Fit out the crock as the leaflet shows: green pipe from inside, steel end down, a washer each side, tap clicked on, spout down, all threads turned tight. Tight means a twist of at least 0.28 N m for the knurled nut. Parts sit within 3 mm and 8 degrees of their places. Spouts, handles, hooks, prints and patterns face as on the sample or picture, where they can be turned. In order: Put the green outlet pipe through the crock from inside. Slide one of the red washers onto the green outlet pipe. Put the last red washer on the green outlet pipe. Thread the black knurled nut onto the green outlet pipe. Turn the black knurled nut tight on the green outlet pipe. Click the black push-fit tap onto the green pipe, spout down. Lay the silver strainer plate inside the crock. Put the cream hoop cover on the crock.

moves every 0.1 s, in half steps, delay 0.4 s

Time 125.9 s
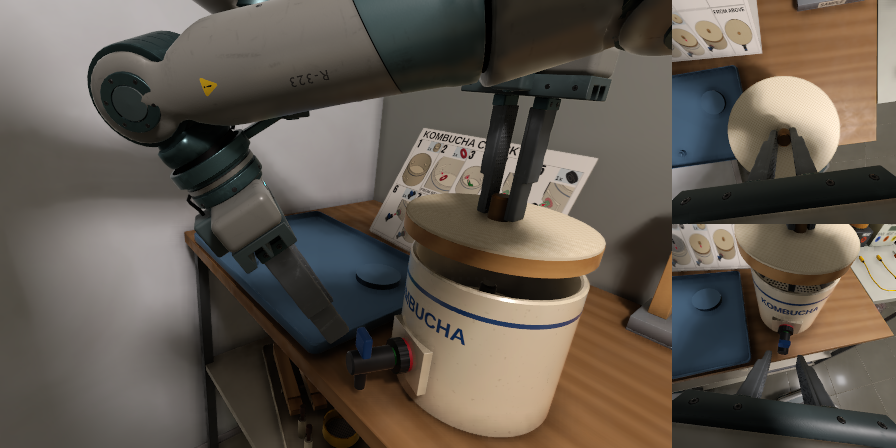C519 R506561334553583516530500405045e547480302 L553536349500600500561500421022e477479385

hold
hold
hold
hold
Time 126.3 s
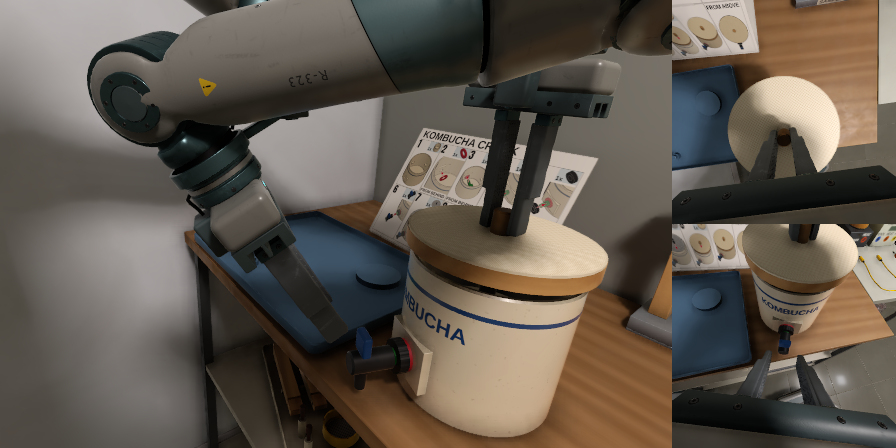C519 R505561334553583516530500405045e547480302 L553538349500600500561500421022e477480385

hold
hold
L499500498
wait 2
L499510498
L499522498
L499532498
L499532498
L499528498
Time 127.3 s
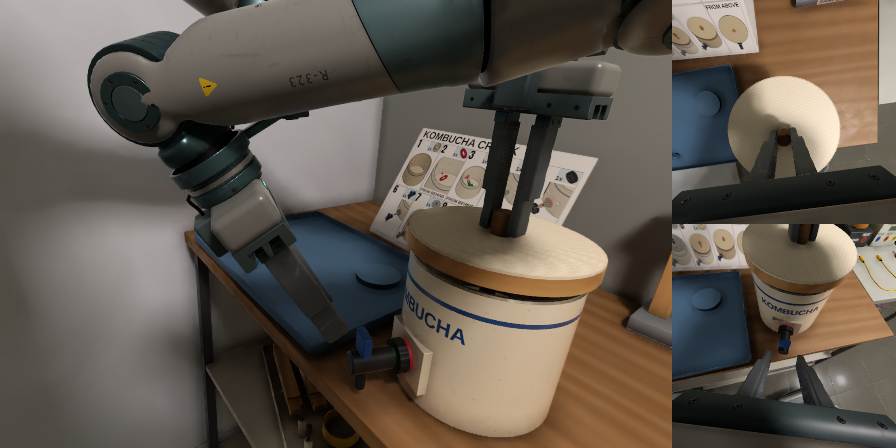C519 R505561334553583516530500405045e547480302 L553538349500600500561500421022e477480384

L499522498
hold
L499506496500500500520
hold
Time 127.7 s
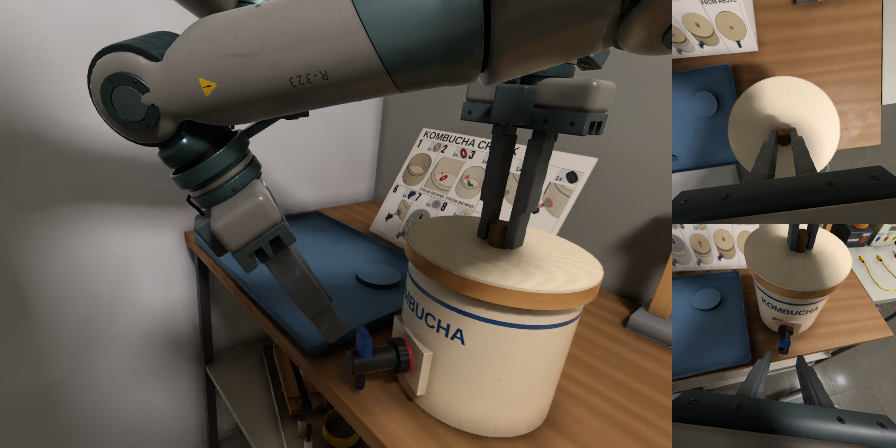C519 R505561334553583516530500405045e547480302 L553543349500600500561500421022e476483384

hold
hold
hold
hold
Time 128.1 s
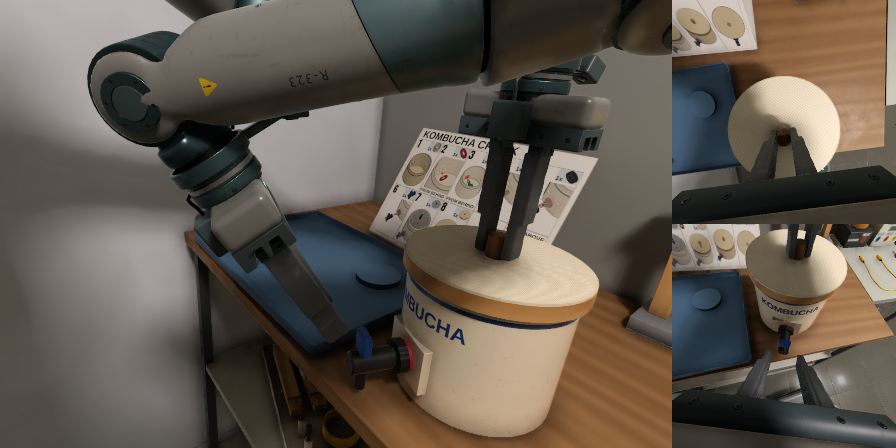C519 R505561334553583516530500405045e547480302 L553545349500600500561500421028e476484383

R495490495 L499478498
R488482495 L499456498
R483474492 L499426498
R481472492 L499406496e516446514
R481472492 L499400496e518426520
R484474494e491478515 L501404496e518420520
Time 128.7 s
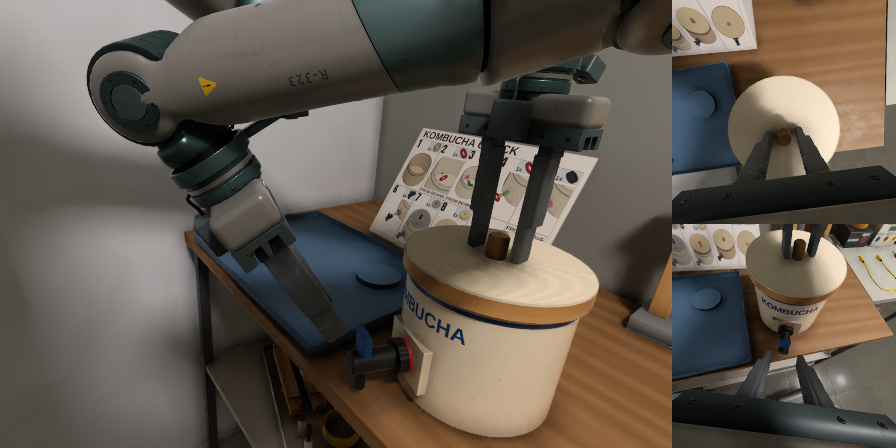C519 R505560334553583516530500405045e547480302 L553544349500600500561500421042e476484383

R490480494 L499422498e514434515
R495488495 L499440498
L498462499
hold
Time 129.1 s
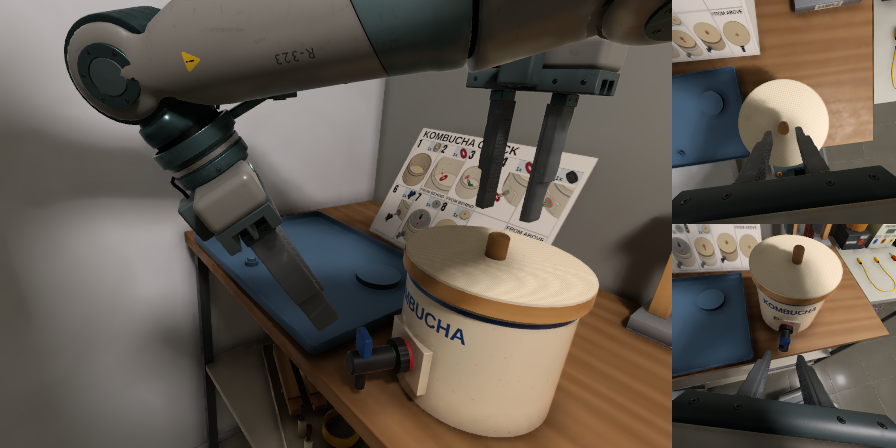C519 R502556333553583516530500405045e546478304 L553529349500600500561500421042e478473387

hold
hold
hold
hold
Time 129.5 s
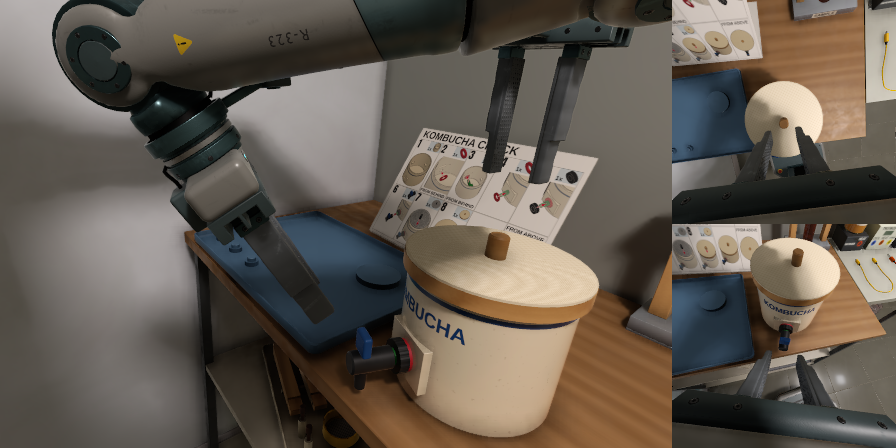C519 R502555333553583516530500405045e545476305 L553522349500600500561500421042e479468388

hold
hold
hold
hold
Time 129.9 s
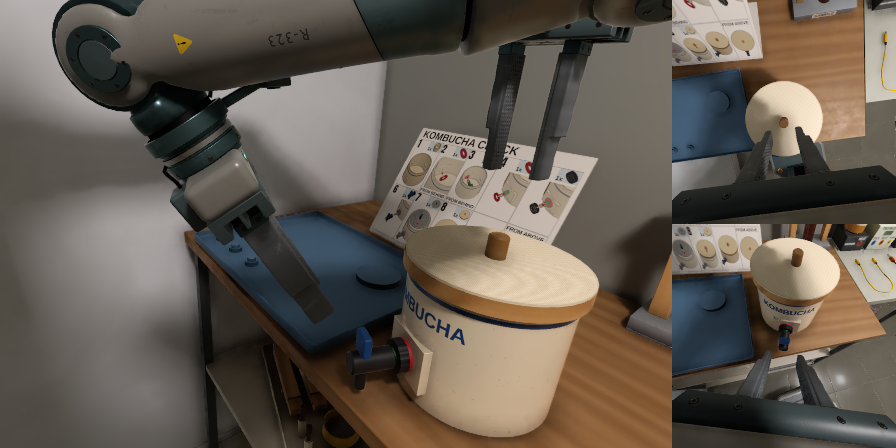C519 R502555333553583516530500405045e545476305 L553522349500600500561500421042e479468388

hold
hold
hold
hold
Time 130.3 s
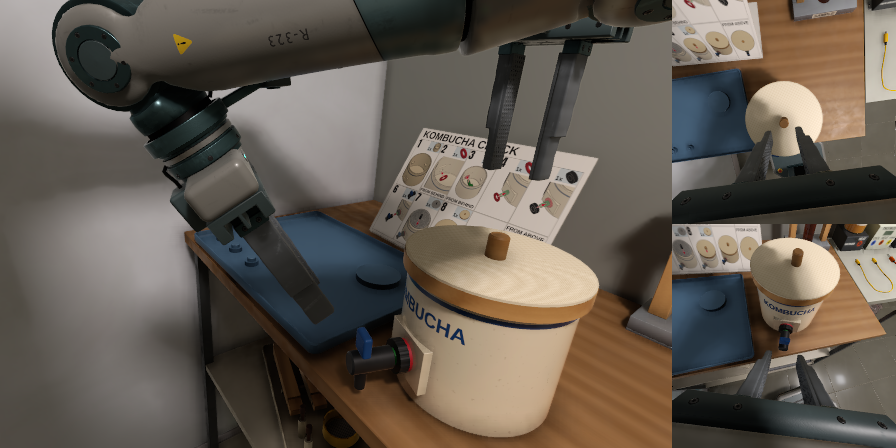C519 R501555333553583516530500405045e545476305 L553522349500600500561500421042e479468388

done
